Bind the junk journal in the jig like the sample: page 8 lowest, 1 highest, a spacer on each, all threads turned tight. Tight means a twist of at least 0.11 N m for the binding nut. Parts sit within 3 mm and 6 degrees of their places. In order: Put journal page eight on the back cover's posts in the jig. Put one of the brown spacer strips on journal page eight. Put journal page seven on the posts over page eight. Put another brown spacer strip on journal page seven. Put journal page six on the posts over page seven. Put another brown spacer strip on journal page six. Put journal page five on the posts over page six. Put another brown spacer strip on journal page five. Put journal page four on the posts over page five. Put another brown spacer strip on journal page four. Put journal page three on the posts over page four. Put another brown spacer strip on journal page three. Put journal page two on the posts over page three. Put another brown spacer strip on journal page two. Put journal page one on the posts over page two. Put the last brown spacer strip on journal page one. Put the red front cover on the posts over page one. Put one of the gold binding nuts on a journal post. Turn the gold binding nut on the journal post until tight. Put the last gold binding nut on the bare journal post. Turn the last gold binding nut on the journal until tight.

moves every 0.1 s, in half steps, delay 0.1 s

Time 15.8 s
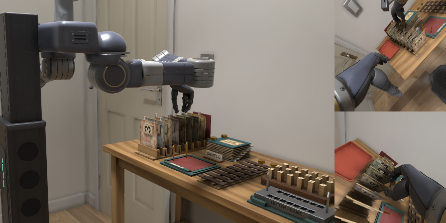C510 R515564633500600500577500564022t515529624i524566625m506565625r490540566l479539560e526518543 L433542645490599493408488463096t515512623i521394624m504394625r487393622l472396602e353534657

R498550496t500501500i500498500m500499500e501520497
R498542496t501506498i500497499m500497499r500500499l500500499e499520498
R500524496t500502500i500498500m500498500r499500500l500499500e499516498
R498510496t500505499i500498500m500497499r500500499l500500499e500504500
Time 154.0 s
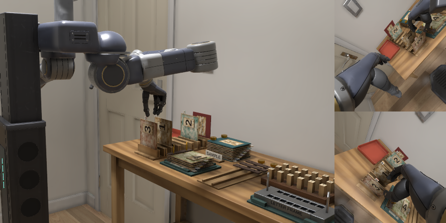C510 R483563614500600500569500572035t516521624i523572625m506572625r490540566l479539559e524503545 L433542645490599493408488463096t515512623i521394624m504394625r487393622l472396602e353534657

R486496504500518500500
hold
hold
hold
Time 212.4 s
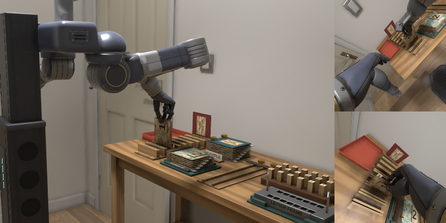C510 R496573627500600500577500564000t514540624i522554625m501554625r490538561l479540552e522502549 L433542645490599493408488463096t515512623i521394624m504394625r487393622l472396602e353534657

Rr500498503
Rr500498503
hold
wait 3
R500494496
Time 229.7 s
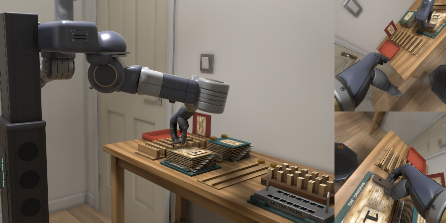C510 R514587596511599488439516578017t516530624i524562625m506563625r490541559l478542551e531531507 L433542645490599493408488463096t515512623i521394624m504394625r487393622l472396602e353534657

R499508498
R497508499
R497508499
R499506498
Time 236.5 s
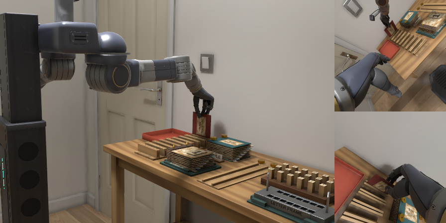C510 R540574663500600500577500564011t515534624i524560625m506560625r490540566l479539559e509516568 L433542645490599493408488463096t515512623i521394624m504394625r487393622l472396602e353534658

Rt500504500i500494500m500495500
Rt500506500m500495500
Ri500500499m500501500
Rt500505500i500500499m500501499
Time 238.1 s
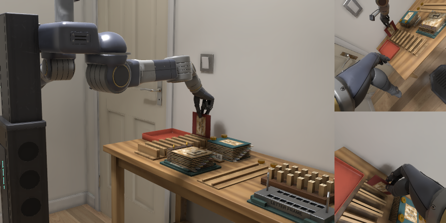C510 R540574663500600500577500564000t516540624i526553626m507553625r490534566l480540555e509516567 L433542645490599493408488463096t515512623i521394624m504394625r487393622l472396602e353534658

hold
hold
R495492498
R497484497
R497462497
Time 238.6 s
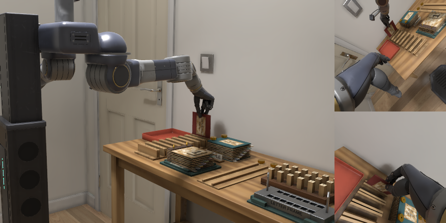C510 R540574663500600499577500563000t517540624i526553626m508553625r490533566l480540555e509516568 L433542645490599493408488463096t515512623i521394624m504394625r487393622l472396602e353534658

R498438494
R501426491
R507422486
R526436465
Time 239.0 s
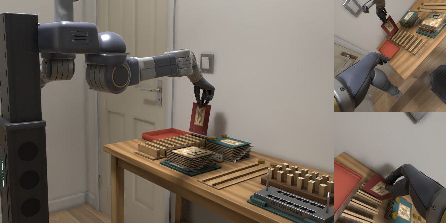C510 R541558662500600500577500564000t517540624i526554626m508553625r490533566l480540555e509509566 L433542645490599493408488463096t515512623i521394624m504394625r487393622l472396602e353534658

R545456442e541468448
R562474422
R571488411501502502500
R574498408502508510500
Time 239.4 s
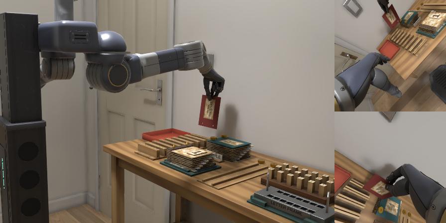C510 R551552650500600500577500563000t517541624i526554626m508553625r490533566l480540555e517504556 L433542645490599493408488463096t515512623i521394624m504394625r487393622l472396602e353534657

R573498406502516521500
R566500400502526532500e528506438
R555500390502534540500e524504438
R533500373503538544500e527508415
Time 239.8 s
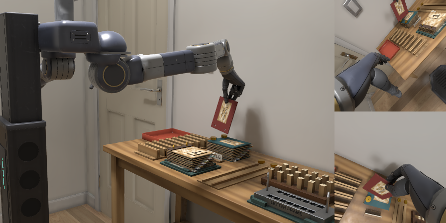C510 R566552629482598503585514551000t517541624i526554626m508553625r490533566l480540555e526505540 L433542645490599492408488463096t515512623i521394624m504394625r487393622l472396602e353534657

R510502363504538546500e525510396
R484502374504536546500e517512395
R460502395504536546500e508514405
R443502416503538544500e501514415
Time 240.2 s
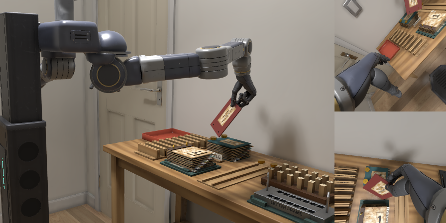C510 R564552599449584519585546524000t517541624i526554626m508553625r490533566l480540555e532508513 L433542644490599493408488463096t515512623i521394624m504394625r487393622l472396602e353534657

R431502429503538544500e497520421
R424504434502536547500e491526421
R424506434502536547500e485530417
R425512432504538546500e479538413
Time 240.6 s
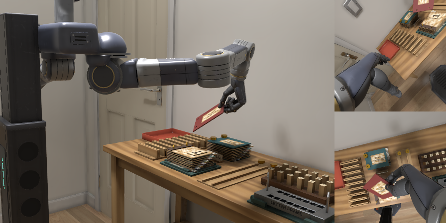C510 R550552586434566536572570505000t517541624i526554626m508553625r490533566l480540555e531511498 L433542645490599493408488463096t515512623i521394624m504394625r487393622l472396602e353534658

R427518435504538546500e470548413
R435534445504536546500e466560425
R449546456504536546500e465558439
R469554474504536546500
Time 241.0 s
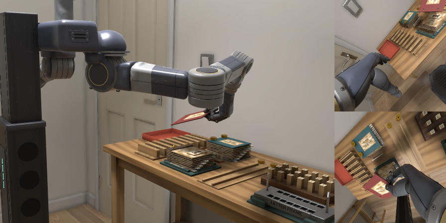C510 R535558573430537561539592490000t517541624i526554626m508553625r490533566l480540555e522525476 L433542644490599493408488463096t515512623i521394624m504394625r487393622l472396602e353535657

R486554488503534542500
R494554496502526532500
R497552499502516521500
R497546499500508511500
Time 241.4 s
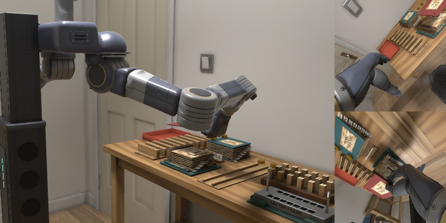C510 R533568572436519574514598487000t517541624i526554626m508553625r490533566l480540555e518534472 L433542645490599493408488463096t515512623i521394624m504394625r487393622l472396602e353534657

R497542499
R497528499e498508501
R499514498
R499504498
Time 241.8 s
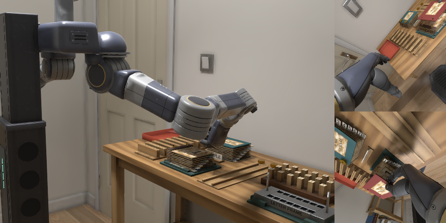C510 R533576572437517576511598486000t517541624i526554626m508553625r490533566l480540555e517539472 L433542645490599493408488463096t515512623i521394624m504394625r487393622l472396602e353534657

hold
hold
hold
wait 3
R498498501
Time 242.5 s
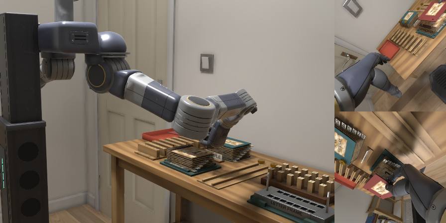C510 R533576572437518576511598486000t517541624i526554626m508553625r490533566l480540555e517540472 L433542645490599493408488463096t515512623i521394624m504394625r487393622l472396602e353534657

hold
R500498500502500499500
hold
R497500499
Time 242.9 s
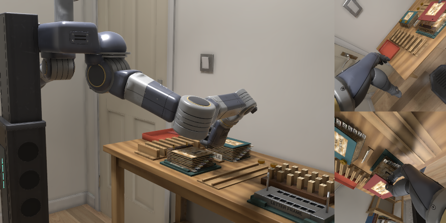C510 R533576573437517576511598487000t517541624i526554626m508553625r490533566l480540555e517540473 L433542645490599493408488463096t515512623i521394624m504394625r487393622l472396602e353534657

R497500499
R499498498496500495500
R499496498494500492500
R497498497493500488500
R497502497490502487500
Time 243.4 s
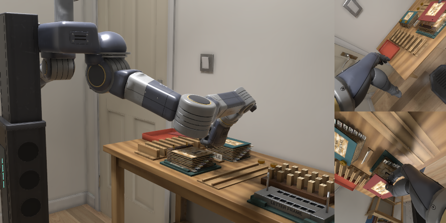C510 R534576573438521575514598485000t517541624i526554626m508553625r490533566l480540555e517538472 L433542645490599493408488463096t515512623i521394624m504394625r487393622l472396602e353534657

R497510499491502489500
R497516499494500492500
R496522500498500494500
R497524499498500496500
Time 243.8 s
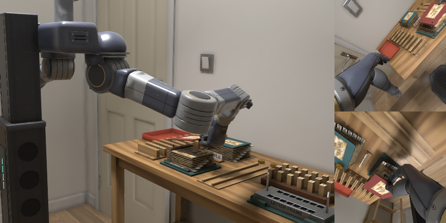C510 R533579572441531574522595478000t517541624i526554626m508553625r490533566l480540555e518536472 L433542645490599493408488463096t515512623i521394624m504394625r487393622l472396602e353534657

R499518498
R499512498e501498502
R497508499
R497508499
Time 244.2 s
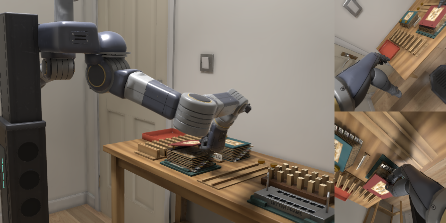C510 R533583572441532574524594478000t517541624i526554626m508553625r490533566l480540555e517537472 L433542645490599493408488463096t515512623i521394624m504394625r487393622l472396602e353534657

R499508498
R499506498
R498498501497500497500
R496492502493500494500
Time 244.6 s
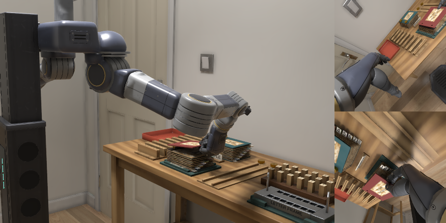C510 R533585572441532574524595478000t517541624i526554626m508553625r490533566l480540555e517538472 L433542645490599493408488463096t515512623i521394624m504394625r487393622l472396602e353534657

R496492502
R497496499
R499498498499500498500
hold
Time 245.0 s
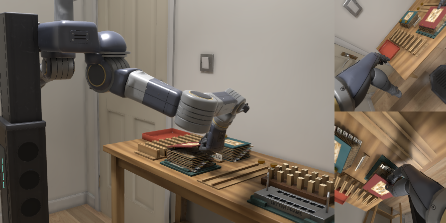C510 R533584573442536573526593475000t517541624i526554626m508553625r490533566l480540555e518536473 L433542645490599493408488463096t515512623i521394624m504394625r487393622l472396602e353534657

hold
Rt501522490i497490496m498490495
Rt500508497i499497499m499496498
R497498499497500497500t500499500i500501500m500501500
R497496499491500493500t500498500i499502500m500502500
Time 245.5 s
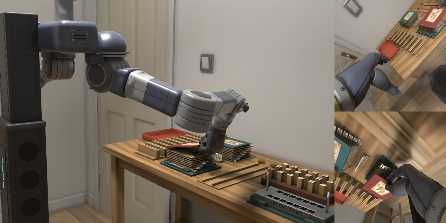C510 R533584573442537573527593474000t517540624i527555626m507554625r490533566l480540555e518536473 L433542645490599493408488463096t515512623i521394624m504394625r487393622l472396602e353534657

R497496499486500488500t500497500i500503500m501503500
R499496498483500485500t500496500i500504500m501504500
R504496494483500485500t499488500i500513500m500511499r500503500l500499502
R508498488484500487500t498485500i499515499m499515499r500504500l500499503
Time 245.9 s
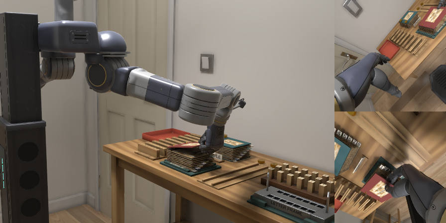C510 R533584572446548569534587465006t517537624i526558627m508558626r490533566l480540555e520531474 L433542645490599493408488463096t515512623i521394624m504394625r487393622l472396602e353534657

R514502481490500491500t498489500i498510499m498511500r500502500l500500502
R520502481496498495500r500502500l500500502e501486497
R532490493498488490500r500502500
R545476509494478481500
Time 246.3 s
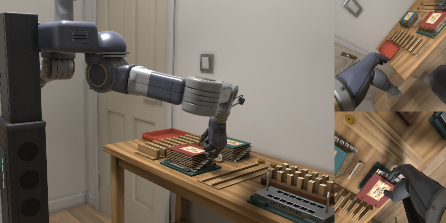C510 R537584569449558563541581459034t515523624i524572626m506571625r490537566l479539558e522525476 L433542645490599493408488463096t515512623i521394624m504394625r487393622l472396602e353534657

R558466525490470472500r500502500
R567462535490462465500l500500501
R570472538489460463500e527464564
R569486536489460463500e521470561
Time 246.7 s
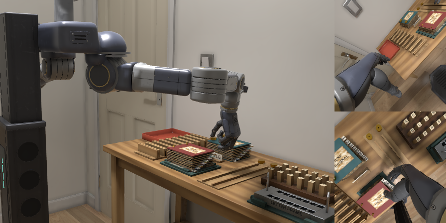C510 R549579573449571548564569466035t515522624i524572626m506572625r490539566l479539559e527519485 L433542645490599493408488463096t515512623i521394624m504394625r487393622l472396602e353534657

R569494534489460463500e518476562
R569498534488460462500e513484557
R569498536490460461500e510488554
R568496537491458463500
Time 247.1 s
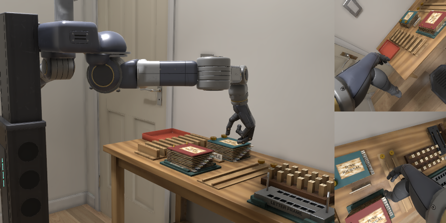C510 R565577581459587526588545485035t515522624i524572626m506572625r490540567l479539560e531514498 L433542645490599493408488463096t515512623i521394624m504394625r487393622l472396602e353534657

R567496535489460463500
R566500533488460462500
R565516531491460463500e504510540
R560536529492464465500
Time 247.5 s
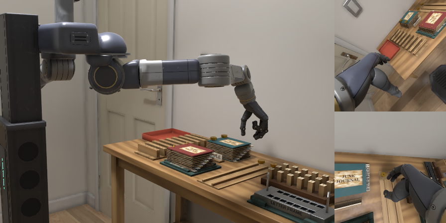C510 R582577588480598508597519512035t515522624i524572626m506572625r490540567l479539560e532513509 L433542645490599493408488463096t515512623i521394624m504394625r487393622l472396602e353534658

R546566522493472473500
R527588512496482484500
R512572503499492492500
R502544499e498520510
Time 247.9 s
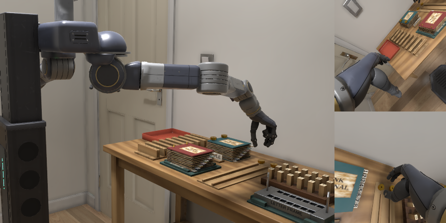C510 R593592593499600499594501534035t515522624i524572626m506572625r490540567l479539560e532523516 L433542645490599493408488463096t515512623i521394624m504394625r487393622l472396602e353534657

R497520497
hold
hold
hold
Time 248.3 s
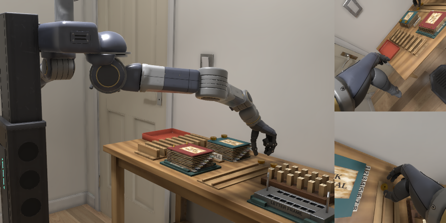C510 R593596593500600500594500534035t515522624i524572626m506572625r490540567l479539560e532523517 L433542645490599493408488463096t515512623i521394624m504394625r487393622l472396602e353534657

R497502499
R497506499
R497514499
R497522497
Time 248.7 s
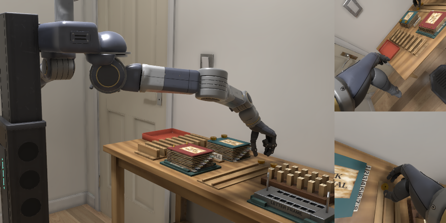C510 R593597593500600500594500534035t515522624i524572626m506572625r490540567l479539560e532524517 L433542645490599493408488463096t515512623i521394624m504394625r487393622l472396602e353534657

R494524496
R494524496
R497516497
R499508498
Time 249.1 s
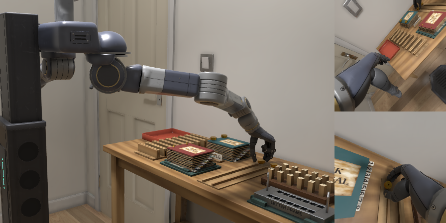C510 R592603593500600500594500534035t515522624i524572626m506572625r490540567l479539560e532527517 L433542645490599493408488463096t515512623i521394624m504394625r487393622l472396602e353534657

R499504498
hold
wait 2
Rt500504501i500494500m500495500
hold
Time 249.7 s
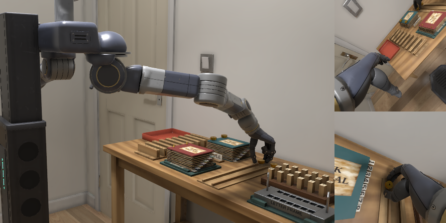C510 R593604593500600500594500534034t515522624i524572626m506571625r490540567l479539560e532528517 L433542645490599493408488463096t515512623i521394624m504394625r487393622l472396602e353534657

Rt500504500i499494500m500495500
R497498499t500506500i499494500m500495500
Rt500506500i500494500m500495500
Ri500494500m500495500
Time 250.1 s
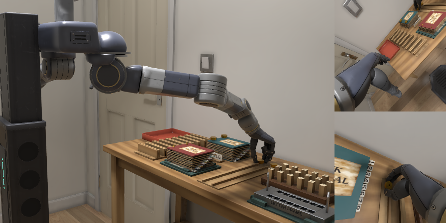C510 R592604593500600500594500534021t515528625i523563626m506565626r490540567l479539560e532528517 L433542645490599493408488463096t515512623i521394624m504394625r487393622l472396602e353534657

Rt500503499i500498499m500498499
Rt500508497i499497498m500497498r500501498l500500498
Rt501513496i499495498m500495497r500500497
Rt501513496r500500497l500500497
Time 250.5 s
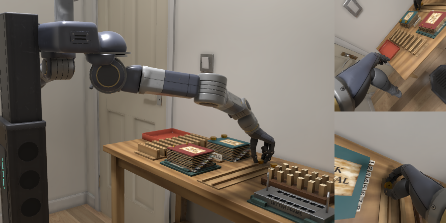C510 R592604593500600500594500534020t515528625i524562625m506564626r490540566l479539559e532528517 L433542645490599493408488463096t515512623i521394624m504394625r487393622l472396602e353534657

R499492498t501512497i499494498m499494498r500500497
R499478498r500500497l501500498
R497450497r500500497l501501498e503468492
R495414498500498500500e505450485
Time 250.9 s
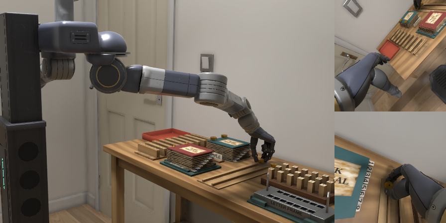C510 R593602593500600500594500534018t515529624i524561625m506564625r491540562l479540556e532527517 L433542645490599493408488463096t515512623i521394624m504394625r487393622l472396602e353534657

R481402497500490500500r500500497l500500498e504446474
R454416498500478500500
R427444496500464500500r499501497l500500498
R404474495500450500500
